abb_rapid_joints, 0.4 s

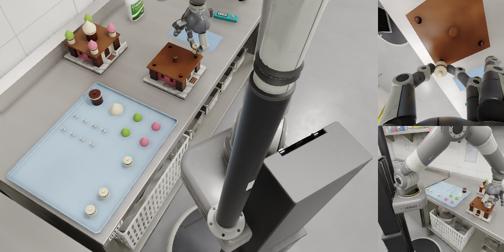R joints 45 44 42 97 -52 63 -9, 615 -150 148, 0 1 -100, 100 3 0, 24, tips 0 -25 175, 30 108 170, 0 22 178, -30 98 175. Torso joints 890. Base. Camera -227 360 1031, 49 -28 -83, -49 -87 1
MoveAbsJ [45.4,43.8,41.7,96.7,-51.6,62.6,-8.5], vmax, fine, tool0;
g_MoveTo 24.4;
Set_thumb [0.0,-25.3,175.5];
Set_index [30.3,108.3,170.1];
Set_middle [0.0,22.4,177.5];
Set_ring [-30.3,98.5,175.1];
Set_torso [889.9];
Set_base [0.0,0.0,0.0];

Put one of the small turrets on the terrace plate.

MoveAbsJ [45.1,44.3,41.3,96.2,-52.0,62.2,-8.4], vmax, fine, tool0;
g_MoveTo 9.4;
Set_thumb [0.0,-19.1,173.8];
Set_index [30.3,108.5,170.3];
Set_middle [0.0,11.8,174.4];
Set_ring [-30.3,98.1,175.3];
Set_base [-0.1,0.0,0.0];
